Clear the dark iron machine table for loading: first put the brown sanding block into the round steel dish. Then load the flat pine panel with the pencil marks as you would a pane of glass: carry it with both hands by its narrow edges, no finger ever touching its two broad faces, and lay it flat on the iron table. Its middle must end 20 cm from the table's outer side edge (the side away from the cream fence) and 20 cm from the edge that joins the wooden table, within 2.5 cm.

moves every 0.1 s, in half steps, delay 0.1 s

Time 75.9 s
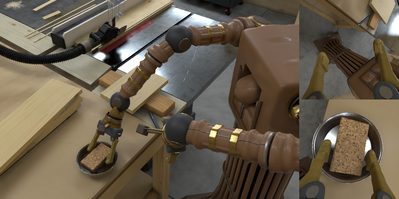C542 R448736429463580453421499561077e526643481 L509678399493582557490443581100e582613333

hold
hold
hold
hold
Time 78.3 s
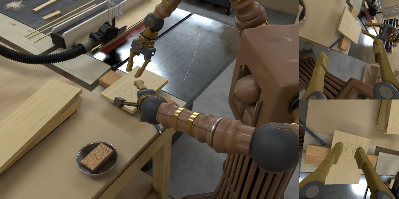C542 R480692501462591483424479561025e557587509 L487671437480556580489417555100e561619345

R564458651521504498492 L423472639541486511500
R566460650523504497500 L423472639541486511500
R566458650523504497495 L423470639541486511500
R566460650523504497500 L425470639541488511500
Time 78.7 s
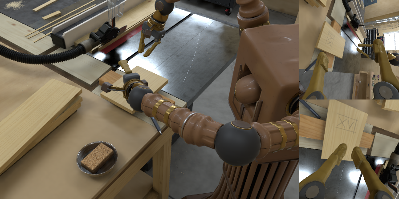C542 R490685525462592494425473560009e568582514 L473667460472536589491407535100e547630357

R564460647521506498494e506500510 L427472633539488512500
R559464634518504497500 L436474619535488512500
R550468613516504498500 L446478600530490509500
R535476581514502497500 L464484566522492506500
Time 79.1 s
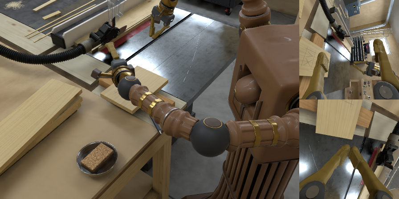C542 R500680547463593504425468558000e576579519 L461663482465515592495401514100e537645375

R522484549510502498500 L483490537514494503500
L495494515
R508494510
hold
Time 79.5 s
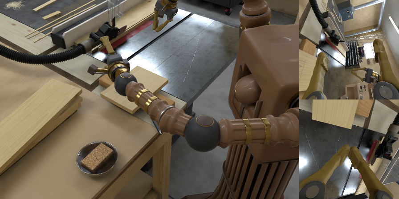C542 R503677555464593509426466557000e579578520 L457661488462507592496400506100e535653384

L507498501
hold
R503498501
R503500501 L506500500
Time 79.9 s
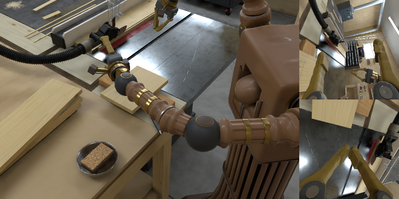C542 R503677555464593509426465557000e579578520 L457661489462507592497400506100e535653385

R503508501e458522493 L506508500e497532529
R504522500e461536494 L506520500e497544529
R504536500e461550494 L506536500e497558529
R505548502e460560497 L506548500e497566529
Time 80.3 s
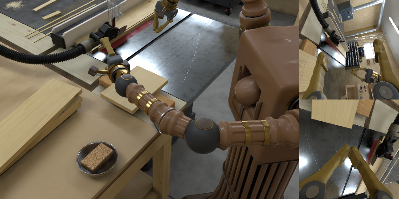C542 R503680555464593509426465557000e578580520 L457664489462507592496400506100e535655385

R503560503e457566500 L506560500501500502500e497574529
R503562503e457568500 L506562500e497576529
R503560501e458568498 L506558500e499574529
R504552500e461566494 L506552500e499570529
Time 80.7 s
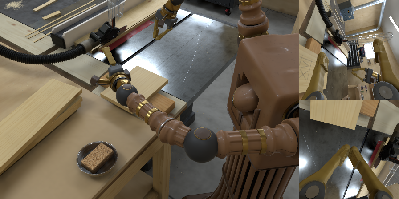C542 R503690555464593509426466557000e578588521 L457674489462507592497400506100e535664385

R504552500e463564494 L506550500e499568529
R505548502e465564493 L506550500e499566529
R503550503e463566494 L504552500e498566527
R503552501e463566494 L506552500e498566527
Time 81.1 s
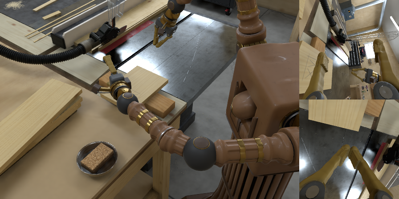C542 R503699555464593509426466557000e577597521 L457683489462507592497400506100e535674385

R503554501e464566495 L506552500e498568527
R504554500e464566495 L506552500e498568527
R504552500e464566495 L506552500e498568527
R504550500e465564493 L506550500e498566527
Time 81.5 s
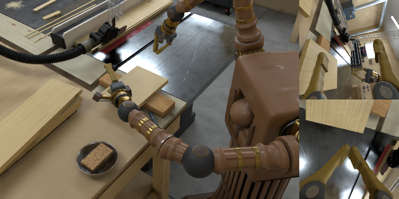C542 R503708555464593509426465557000e577606521 L457692489462507592497400506100e535683385

R503548501e465564493 L506548500e498564527
R503550501e465564493 L506550500e498566527
R503550503e465564495 L506550500e498566527
R505550502e465564495 L506552500e498566527
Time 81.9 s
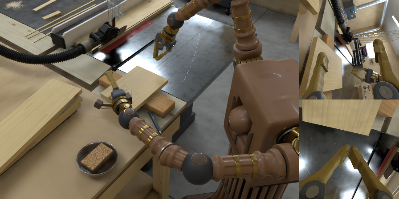C542 R503716555464593509426465557000e577615521 L457700489462507592497400506100e535691385

R504546500e467562492 L506546500e497562525
R503536501e471560488 L504536500e497556525
R503522501e469546489 L504520500
hold
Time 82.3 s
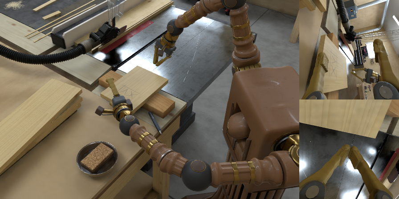C542 R503724555464593509426465557000e577624520 L457708489462507592497400506100e535700385

L506500500
hold
hold
hold
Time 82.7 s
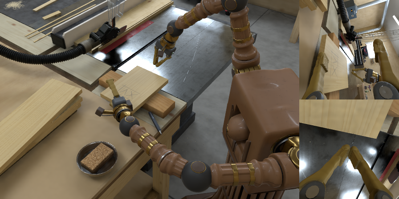C542 R503725555464593509426465557000e578626520 L457709489462507592497400506100e535702385

hold
E499498
E490481
E474452
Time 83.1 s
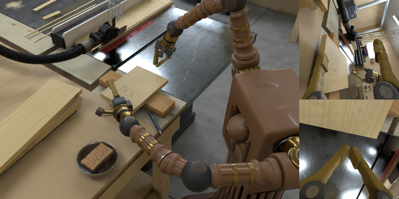C542 R503725555464593509426465557000e578626520 L457709489462507592497400506100e535702385

E457420
E447399
E447399
E458420
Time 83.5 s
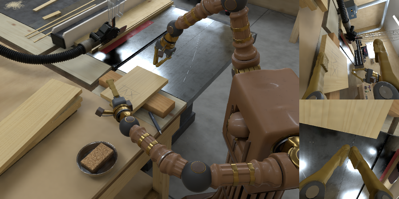C542 R503725555464593509426465557000e578626520 L457709489462507592497400506100e535702385

hold
hold
hold
hold
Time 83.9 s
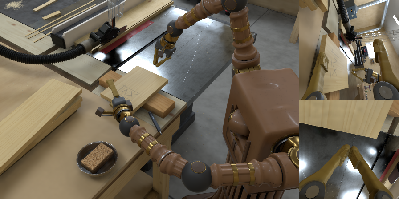C542 R503725555464593509426465557000e578626520 L457709489462507592497400506100e535702385

hold
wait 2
R503504500 L504504502
R502512499 L502512506
R499530498 L500530516
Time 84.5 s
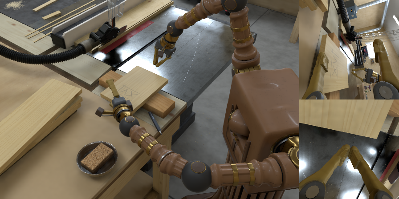C542 R503725555464593509426465557000e578626520 L456709489462507592497400506100e535702385

R496542495 L496544524
R494544492 L496548531
R493538488 L501538533
R490522485 L508524529
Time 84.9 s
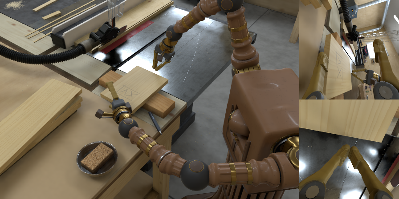C542 R502731555464593509426466557000e574628522 L455715492462507592497400506100e534706390

R489512483 L514510524
R488504482 L517500522
R489498483500500500500 L519494518
R493498488 L520492515
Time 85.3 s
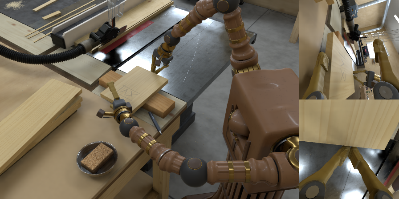C542 R500734552464593509426466557000e571629522 L456719497462506592497400506100e535709394

R493498488 L522492518
L523492520
hold
R495496491
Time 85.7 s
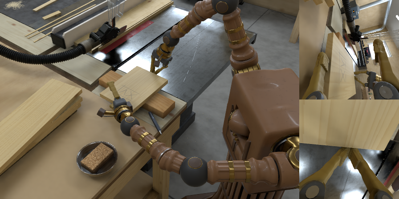C542 R499734551465593510426466558000e570629521 L455718496460508591499400508100e534708394

hold
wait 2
R495494491 L523490520
R495488491 L523484520
R495482491 L525478521
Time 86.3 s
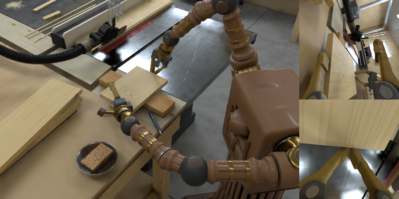C542 R499734551465593510426466558000e570629521 L455718497460508591500400509100e534707394

R498470494 L529468523506506495500
R502464499498496501500 L537460527
R507462515498490501500 L550458537508508494500
R514464530498486501500 L566462547508510494500
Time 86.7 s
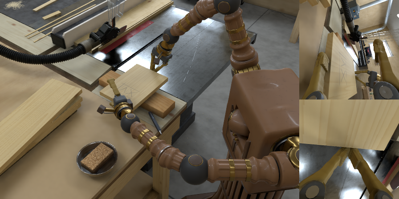C542 R499731552465593510425466557000e572628519 L456715497460509591500400510100e534704393

R522472547500480503500 L583470559508512494500
R529480559500478503500e503510559 L595476568509512495500
R533488563498476501500e504514566 L603482572511514494500
R532490566498474501500e499516562 L605486575511514494500
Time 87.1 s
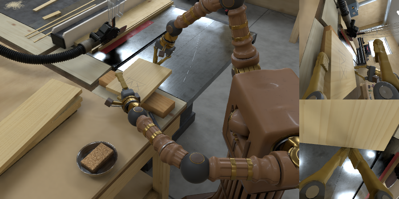C542 R503727561464593507420466549000e578627526 L465711503463509593500400510100e534700392

R532494566498474501500e488518553 L607488576511514494500
R534496565498474501500e478518540 L608490578509514495500
R533494563498474504500e477518536 L608492578509514495500
R531492562498474504500e477520536 L609492577509514495500
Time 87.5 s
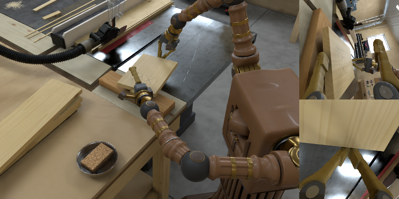C542 R509728573465594502414467538000e581629536 L479710511468508594500400509100e534699393

R532492559498472504500e476522537 L609494577512514496500
R530494558497472502500e477524539 L607496576512514496500
R529498556497472502500e477526541 L605500577512514496500
R531504555497474502500e476528544 L606500579510514497500
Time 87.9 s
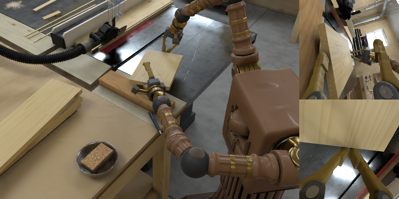C542 R515728586465594497409467525000e581631543 L493711520474508596500400508100e535699396

R531510552497474502500e476530547 L606504579510514497500
R531514549497474502500e477534549 L603508579512512498500
R530520548497474502500e479538550 L601514578512512498500
R530524545497474502500e479540550 L599518577513512497500
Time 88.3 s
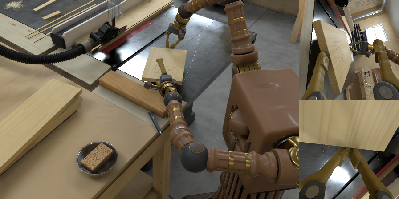C542 R520730597465594493407466513000e581635551 L507714530479507598500400508100e535701402

R530526540494476502500e479542550 L595518575513512497500
R529526536496476501500e479540547 L591518573513510497500
R524524527496480501500e480538539 L578514566512508498500
R518520516497484502500e480530529 L565508556512506498500
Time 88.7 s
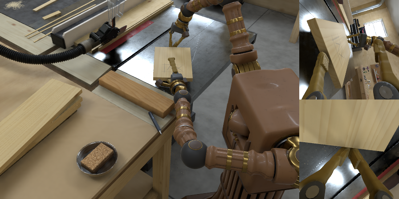C542 R525735607467594488406467501000e582641559 L521719539484507599500400507100e536707409

R512510503494488502500 L544500542
R508504494 L531494532513504500500
hold
R502498483496496501500
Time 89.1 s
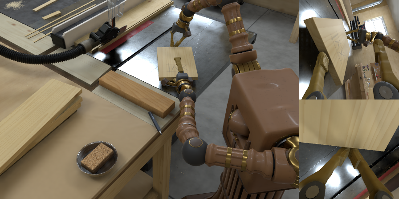C542 R526737610467593486406466496000e582645564 L526721543487507599500400507100e537709414

hold
hold
R502500480 L509488518
R502504480 L509492518
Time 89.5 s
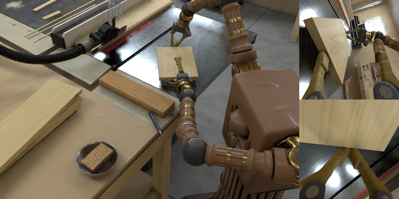C542 R526737611467593487406466496000e582645564 L527722543487507599500400507100e537710414

R502514480 L509502518
R502524480 L512512518
R504528479 L512516518
R505528481 L512514518
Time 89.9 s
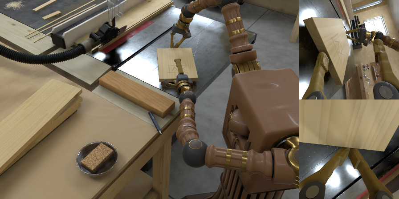C542 R526740611467593487406466496000e582646565 L527724543487507599500400507100e538712414

R505522481 L509508518
R502516480 L509504518
R502512480
L509492518
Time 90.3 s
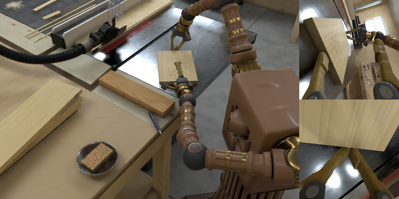C542 R527743611467593487406466496000e582647567 L527728543487507599500400507100e538716414

hold
hold
R503504482 L511492520
R503504485
R502502493
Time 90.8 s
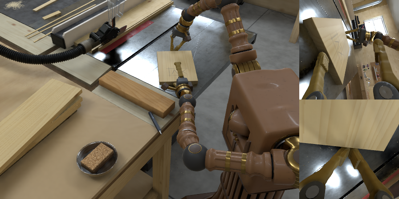C542 R527744611467593487406466496000e582648567 L527728543487506599500400506100e538717414

R503502500 L511494520
R503500510
R502500516 L507496515
R503498526
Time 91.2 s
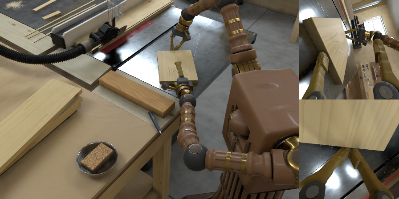C542 R526744612467593485406466495000e582649568 L527728544487505599500400505100e539718415

R503494536
R506480546
R509462549500500500510 L506496498
R516430543e479504496 L511496488
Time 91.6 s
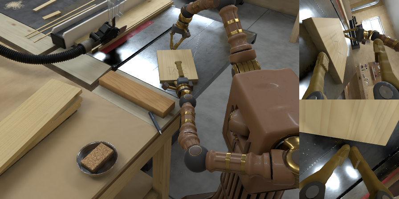C542 R526742618467593484406466495000e581652571 L528728545487502599500400502100e540722416

R522400534501500502540e483488485 L518492478
R527378524501500502540e487476474 L524478463
R531372516500500500540e488474472 L528458452
R531382514500500500540e484480474 L522432444
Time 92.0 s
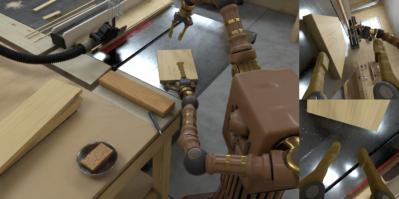C542 R530727624467593484406466495050e582650569 L530726541487502599500400502100e539722413

R526398507500500500540e483486478 L517410438
R519430505500500503525e482494487 L509396431
R511460501e481500495 L506394424
L501402415
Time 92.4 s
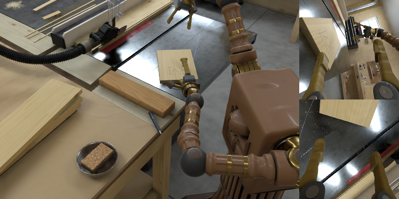C542 R533711625467593485406466496100e583646566 L532712531487502599500400502100e535709404

L498412414
L498434430
L501454453
L503476478
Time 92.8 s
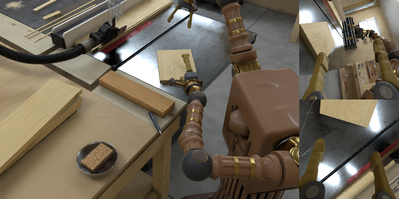C542 R534711625467593484406466496100e583646565 L532699517487502599500400502100e535694390

hold
hold
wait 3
R504494499 L501498502
R503492498
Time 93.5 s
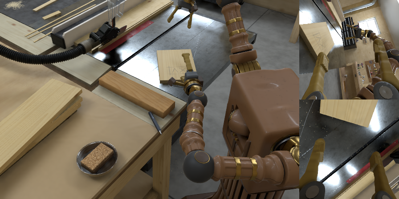C542 R534711625467593484406466496100e583646565 L532697515487502599500400502100e535692387

hold
L503500500
hold
hold
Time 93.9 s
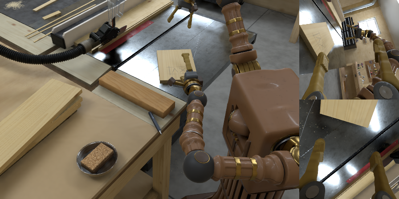C542 R534711625467593484406466496100e583646565 L531697516487502599500400502100e535692387

L503498500
hold
hold
hold
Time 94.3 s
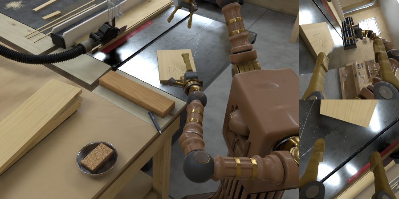C542 R534711625467593484406466496100e583646565 L531697516487502599500400502100e535692387

hold
hold
hold
hold
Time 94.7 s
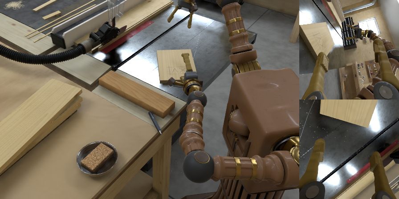C542 R534711625467593484406466496100e583646565 L531697516487502599500400502100e535692387

done
